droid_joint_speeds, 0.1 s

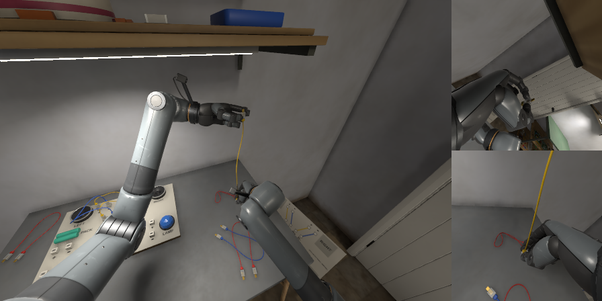R joints 8 16 -35 124 0 -84 64, 511 -51 953, 6 37 -93, 97 -23 -2, 0, tips 16 41 123, 24 57 125, 6 47 122, -13 42 57. L joints 47 15 -3 102 94 -81 70, 526 -53 1300, -63 -77 0, -75 61 24, 1, tips 18 -32 107, 25 -56 109, 6 -44 65, -13 -42 58. Torso joints 701. Base. Head 0 36. Camera 138 0 1471, 81 0 -59, 0 -100 0

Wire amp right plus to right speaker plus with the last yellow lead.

[-0.01, 0.00, 0.00, -0.01, -0.01, 0.02, 0.00, 1.00, 0.000, 0.000, 0.000, 0.000, 0.000, 0.000, 0.000, 0.000, 0.000, 0.000, 0.000, 0.000, 0.00, 0.00, 0.00, 0.00, 0.00, 0.00, 0.00, 1.00, 0.000, 0.000, 0.000, 0.000, 0.000, 0.000, 0.000, 0.000, 0.000, 0.000, 0.000, 0.000, 0.000, 0.000, 0.000, 0.00, 0.00, 0.00]
